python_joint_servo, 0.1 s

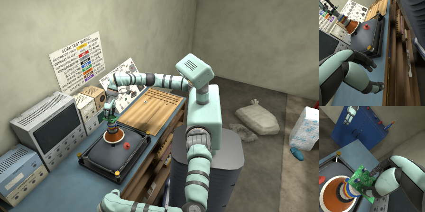R joints 91 28 -44 80 111 -93 23, 528 67 1095, 1 3 -100, 31 95 3, 15, tips 12 20 104, 13 61 106, 5 36 63. L joints -8 88 16 96 150 -90 -43, 377 465 954, -1 0 -100, -37 93 0, 36, tips 13 -15 104, 20 -63 106, 6 -64 105. Torso joints 223. Base. Camera 133 874 1868, 12 -77 -63, -99 -16 0
right.servo_j([1.596, 0.488, -0.766, 1.392, 1.945, -1.625, 0.397])
right.gripper.move(0.015)
right.move_thumb(0.012, 0.020, 0.104)
right.move_index(0.013, 0.061, 0.106)
right.move_middle(0.005, 0.036, 0.063)
left.servo_j([-0.146, 1.544, 0.287, 1.667, 2.620, -1.576, -0.751])
left.gripper.move(0.036)
left.move_thumb(0.013, -0.015, 0.104)
left.move_index(0.020, -0.063, 0.106)
left.move_middle(0.006, -0.064, 0.105)
torso.move(0.223)
base.move(0.000, 0.000, 0.000)

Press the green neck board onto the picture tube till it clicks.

right.servo_j([1.577, 0.482, -0.771, 1.393, 1.928, -1.613, 0.385])
right.gripper.move(0.018)
right.move_thumb(0.012, 0.017, 0.104)
right.move_index(0.012, 0.060, 0.106)
left.servo_j([-0.132, 1.548, 0.272, 1.660, 2.624, -1.577, -0.752])
left.move_middle(0.005, -0.064, 0.105)
torso.move(0.222)
